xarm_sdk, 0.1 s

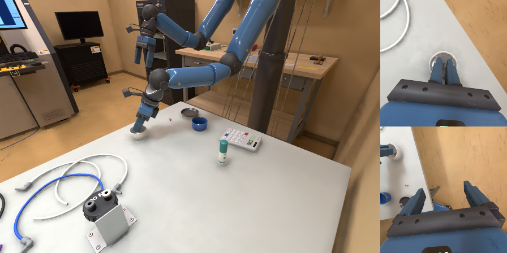R 630 49 226, 30 18 -94, 55 -84 1, 94. L 673 364 48, 50 -8 -86, -16 -99 0, 12. Camera 578 1018 447, -16 -83 -54, -98 20 -2
right.set_servo_cartesian([629.6, 48.7, 225.7, 179.1, -20.6, 33.5])
right.set_gripper_position(850)
left.set_servo_cartesian([673.2, 364.1, 48.2, 179.9, -30.1, -9.0])
left.set_gripper_position(112)

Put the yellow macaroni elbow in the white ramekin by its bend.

right.set_servo_cartesian([629.5, 48.7, 225.9, 179.1, -20.7, 33.5])
left.set_servo_cartesian([665.0, 365.3, 82.8, 179.9, -30.1, -9.0])
